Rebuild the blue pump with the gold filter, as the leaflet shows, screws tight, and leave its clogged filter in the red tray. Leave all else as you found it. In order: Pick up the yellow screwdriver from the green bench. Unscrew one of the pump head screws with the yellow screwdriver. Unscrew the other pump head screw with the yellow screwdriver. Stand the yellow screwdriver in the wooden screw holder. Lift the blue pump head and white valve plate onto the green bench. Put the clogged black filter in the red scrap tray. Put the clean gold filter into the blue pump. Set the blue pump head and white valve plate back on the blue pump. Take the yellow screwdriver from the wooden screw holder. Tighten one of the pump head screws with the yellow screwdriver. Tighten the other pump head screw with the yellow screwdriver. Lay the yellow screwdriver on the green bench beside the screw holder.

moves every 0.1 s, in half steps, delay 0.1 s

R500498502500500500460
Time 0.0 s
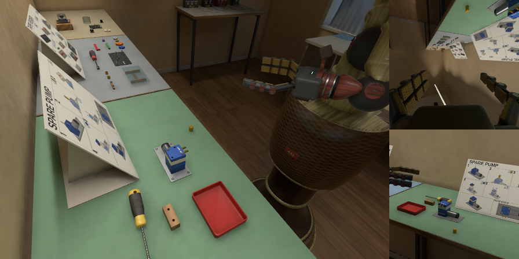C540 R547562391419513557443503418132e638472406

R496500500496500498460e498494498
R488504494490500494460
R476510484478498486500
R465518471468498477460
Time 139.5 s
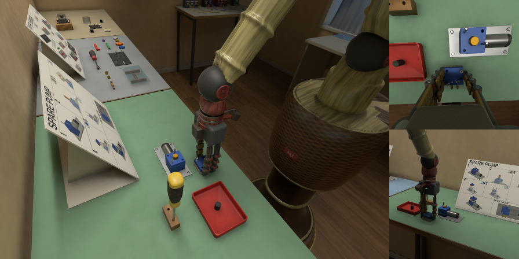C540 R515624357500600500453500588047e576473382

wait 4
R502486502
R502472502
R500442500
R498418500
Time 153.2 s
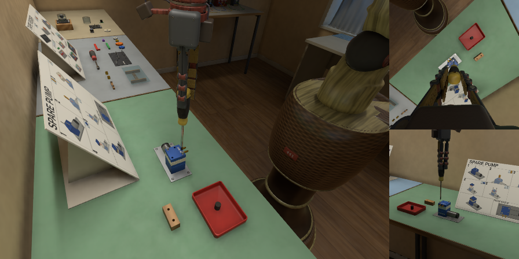C540 R498561354499600499490499401031e590454389

hold
R502496500500500500500
hold
hold
hold
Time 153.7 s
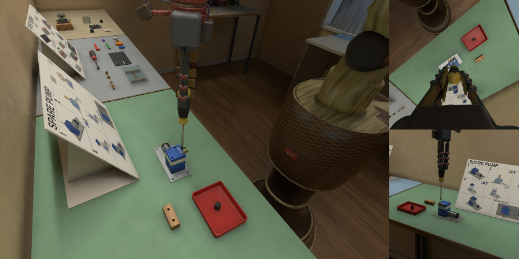C540 R498562355499600500491499400031e590454389

R502496500
R502496498
hold
hold
hold
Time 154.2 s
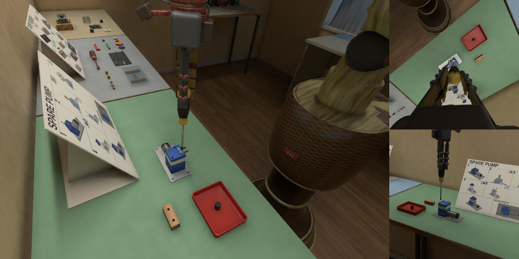C540 R498562354499600500491499400031e590454389

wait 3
R502502500
R502508500
R504514500
R504512502
R504508502
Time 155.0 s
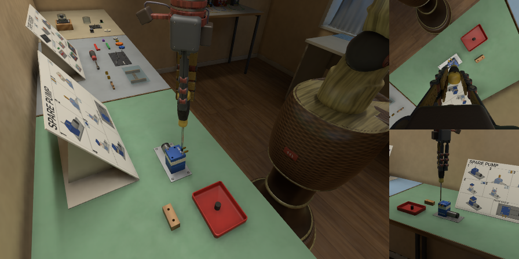C540 R498563354499600500491500400031e590454389

hold
R502508502500498498500
hold
hold
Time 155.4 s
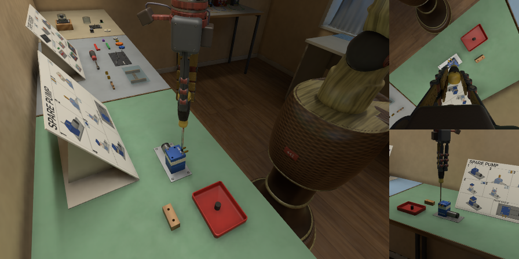C540 R498563354499600500492499400031e589455388

hold
hold
hold
hold
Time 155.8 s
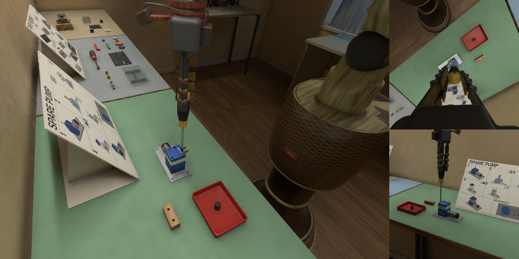C540 R498563354499600500492499400031e589455388

R504500502
R504492502
R506490502
hold
hold
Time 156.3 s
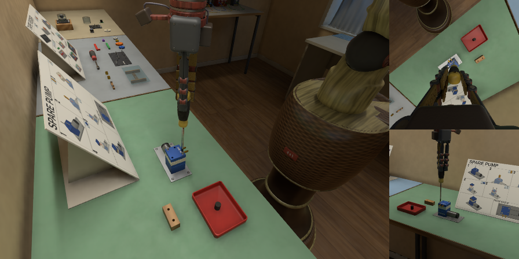C540 R498563354500600500492500400031e590454389

R504496502
R502504500
R502512500
R502510502
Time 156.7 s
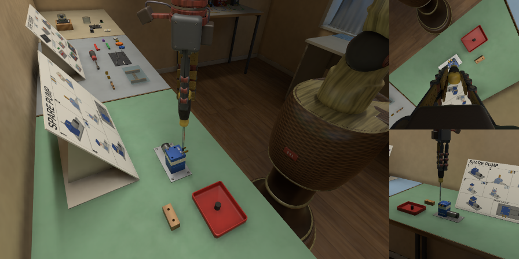C540 R498563354499600499492499400031e589454388

R502504502
hold
hold
R502502502500550500500
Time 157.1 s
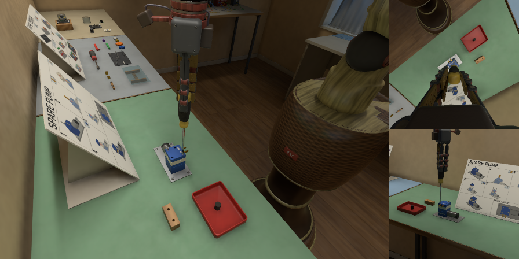C540 R498564354499600499492499400031e589455388

R502502502500600500500
R502502502500628502500
R502502504500630502500
R502502504500630502500
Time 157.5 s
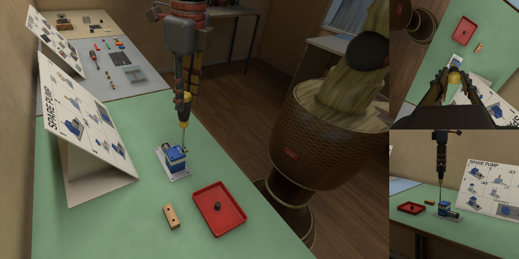C540 R498564354499600500433500426031e589454388

R502502504500630500500
R502502502500630500500
R504502502500630500500
R504500502500630502500
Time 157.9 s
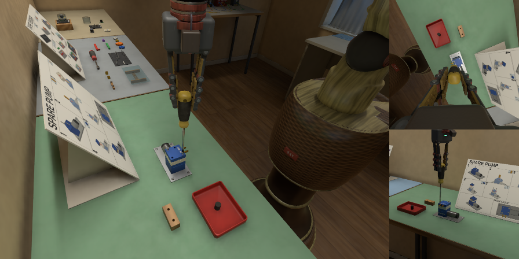C540 R498564354500600501400500506031e589455388

R504500502500630502500
R502500502500630500500
R502500502500630500500
R502500502500630500500
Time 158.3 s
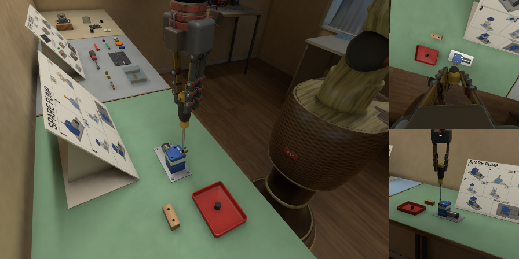C540 R498564354500600501442499582031e589455388

R504500504500628502500
R504500504500628502500
R502500502500630502500
R502500502500630500500
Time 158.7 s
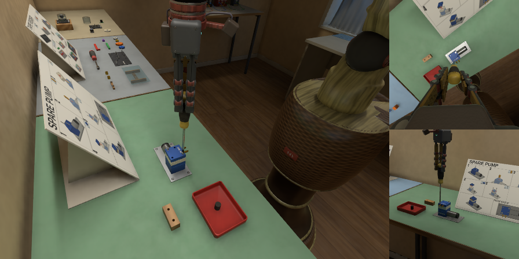C540 R499564354501600501527499596031e589455388

R502500502500630500500
R502500502500630500500
R502500500500630500500
R502500500500630500500
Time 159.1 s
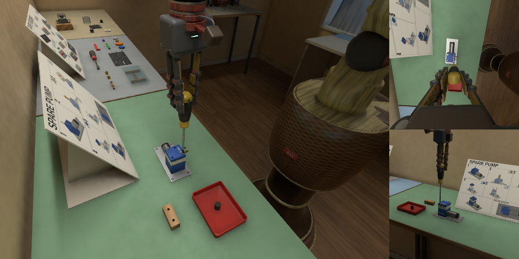C540 R498564354501600500592499539031e588455388

R502500500500630500500
R502500502500630500500
R502500502500620500500
R502494502500580500500
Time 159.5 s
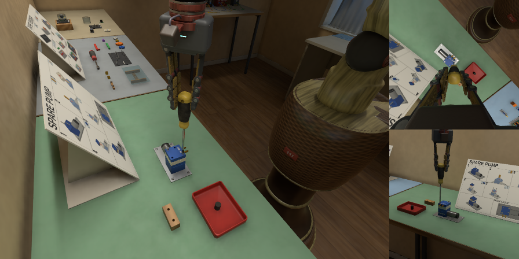C540 R498564354501600499588499452031e589455388

R502488502500526500500
R502486502500458500500
R504490502500404500500
R504494502500376500500
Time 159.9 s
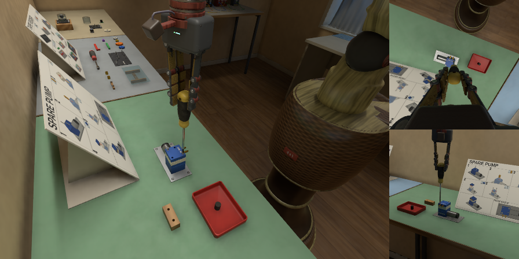C540 R498563354501600499586499449031e589454389

R502496500500372500500
R502496500500372500500
R502496502500372500500
R502496502500372500500
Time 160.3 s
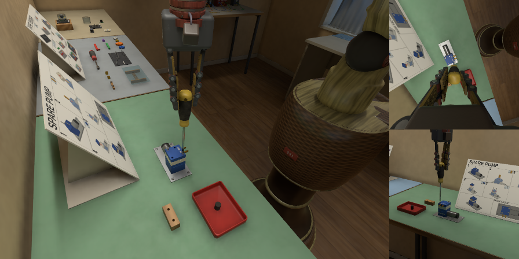C540 R498563354501600500594499535031e589454388

R502496502500372498500
R502496502500370498500
R502496502500370500500
R502496502500370500500
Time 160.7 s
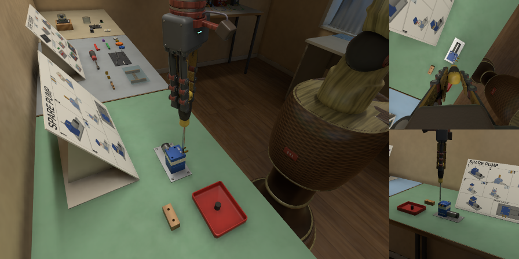C540 R498563354501600501531499595031e589454388

R502496502500372500500
R502496502500372500500
R502498502500372500500
R502498502500370500500
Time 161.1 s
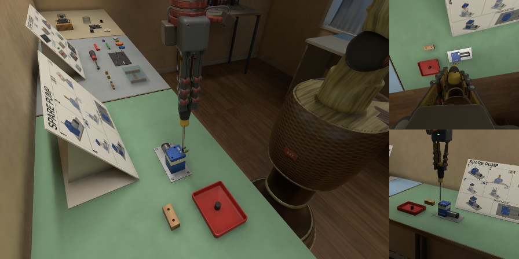C540 R498563354500600501445499584031e590454388

R500496502500370498500
R500496502500370500500
R502496502500372500500
R504496502500372500500
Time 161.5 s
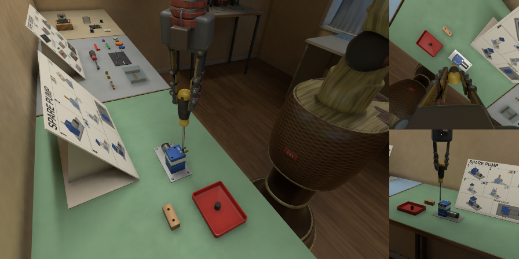C540 R498563354499600501400499509031e590454388

R502496502500374500500
R502496500500392500500
R502498500500416500500
R502496500500450500500
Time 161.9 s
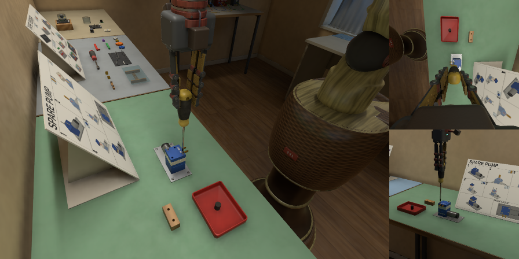C540 R498563354499600500424499435031e590454389

hold
hold
hold
R502504502
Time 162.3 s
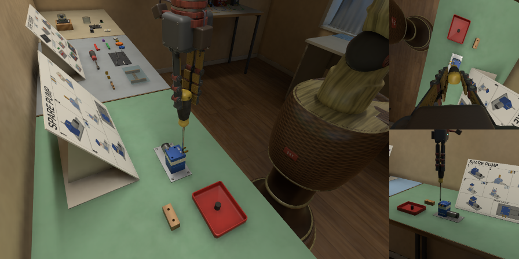C540 R498563354499600500435499424031e590454389

R504510502
hold
R502500502
hold
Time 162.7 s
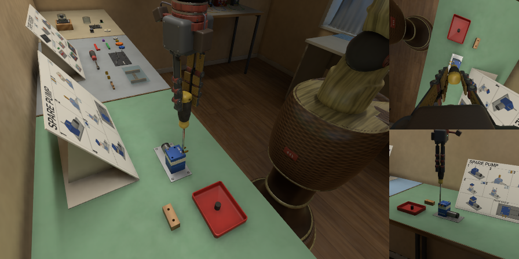C540 R498564354499600500435499424031e590454389

hold
R502502502500546500500
R502502502500596500500
R502502502500622500500
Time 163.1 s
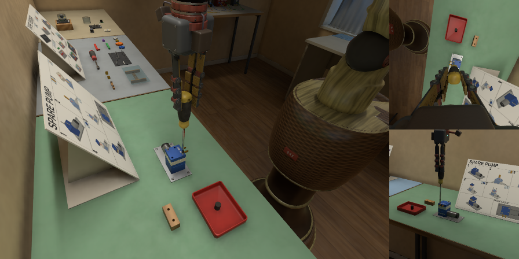C540 R498564354499600500415499447031e589454388

R502502502500624500500
R502502502502626500500
R504502502502626500500
R504502502500626500500
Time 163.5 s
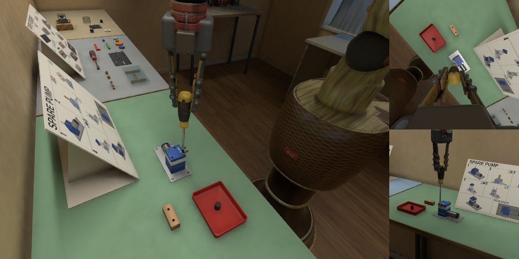C540 R498564354500600501404499530031e589454388

R504502504500626500500
R504502504500626500500
R504502502500626500500
R504502502500626500500
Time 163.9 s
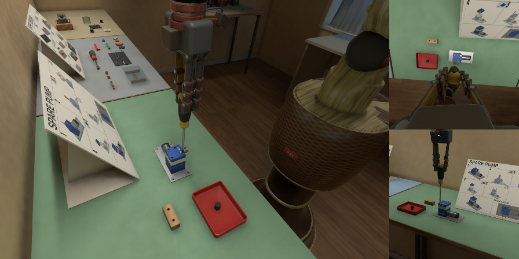C540 R498564354500600501461499592031e589454388

R504502502500626500500
R502502502500626500500
R502502502500626500500
R502502502500626500500
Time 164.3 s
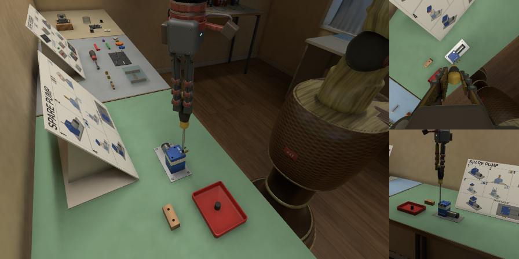C540 R498564354501600500544499590031e588454388

R504502502500626500500
R504502502500626500500
R504502502500624500500
R502502502500624500500
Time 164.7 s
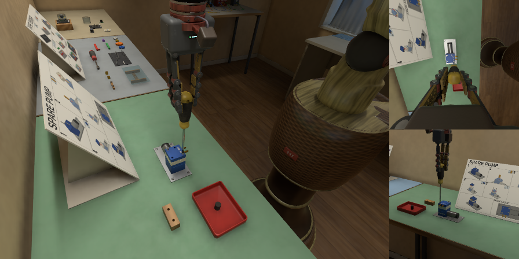C540 R498564354501600499597500525031e589454388

R502502500500626500500
R502502500500626500500
R502502502500618500500
R502496502500578500500
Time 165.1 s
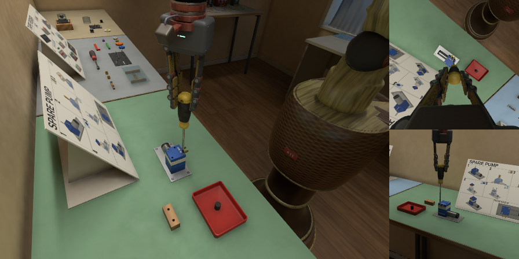C540 R498565354500600499583499444031e589454388

R502490502500526500500
R504488502500458500500
R504490502500406500500
R504494502500378498500
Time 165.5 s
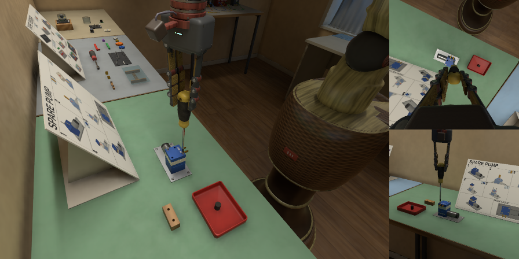C540 R499564354500600499591499459031e589454389

R502496502500372498500
R502498502500370498500
R502498502498370500500
R502496502498372500500
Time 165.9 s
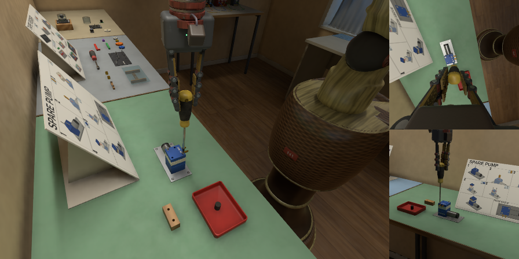C540 R499564354501600500589499546031e589454388

R502496502500372500500
R502496502500372500500
R502496500500370500500
R502496502500370500500
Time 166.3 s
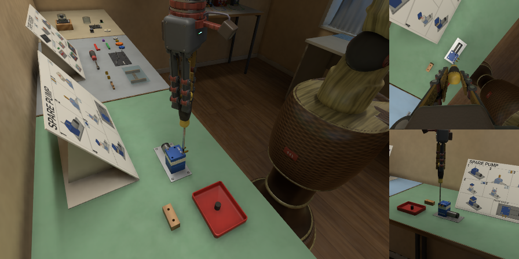C540 R499563354501600501520499598031e589454388

R502496502500372500500
R502498502500372500500
R502496502500370500500
R502496502500370500500
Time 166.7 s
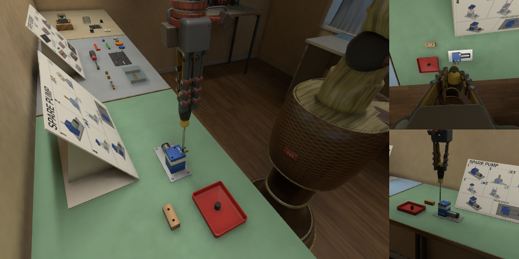C540 R499564354500600501436499577031e589454388

R502496502500372500500
R502498502500372500500
R500496502500370500500
R500496500500370500500
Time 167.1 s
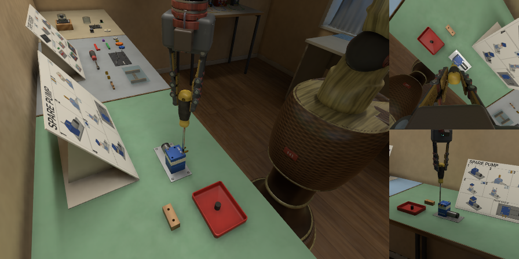C540 R498564354499600501400499498031e590454388

R502496500500374500500
R502496500500392500500
R502496502500416500500
R502496502500452500500
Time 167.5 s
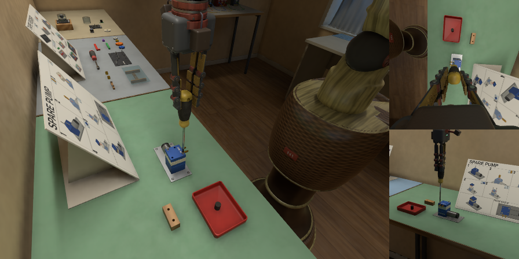C540 R498563354499600500429499430031e590453388

R502496502500480500500
hold
R502496500
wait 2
R502504502
